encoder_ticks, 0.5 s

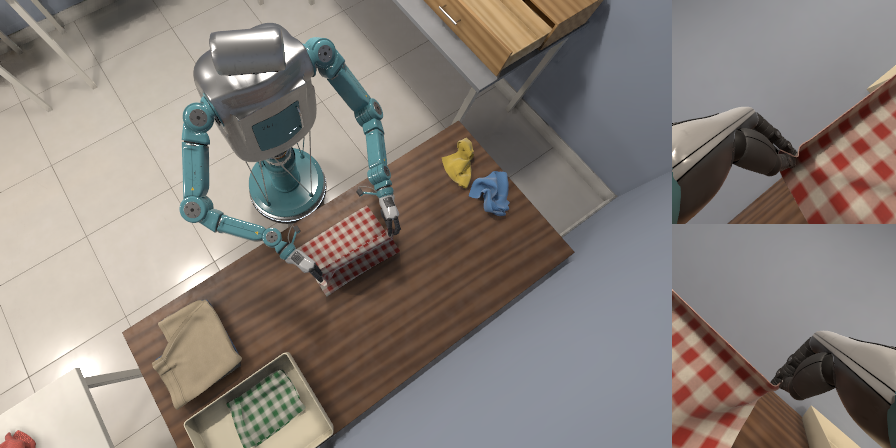R joints 62 40 -71 84 -20 -26 91, 695 -178 168, 66 21 -73, 71 15 69, 0, tips 10 49 121, 20 38 121, 4 52 128. L joints 46 22 -40 80 0 -24 44, 704 131 166, 65 -24 -72, -71 15 -69, 0, tips 14 -41 124, 22 -48 125, 2 -49 125. Torso joints 305. Base. Camera 893 -249 1487, -24 16 -96, 56 83 0
2752,2499,1239,3003,1821,1750,3082,0,10,49,121,20,38,121,4,52,128,2570,2302,1593,2954,2047,1780,2552,0,14,-41,124,22,-48,125,2,-49,125,305,0,0,2048

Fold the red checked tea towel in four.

2860,2391,1226,2766,1887,1873,3038,0,19,70,109,18,27,114,5,36,119,2749,2247,1516,2711,2157,1872,2512,0,20,-74,107,18,-27,114,5,-39,119,305,0,0,2048
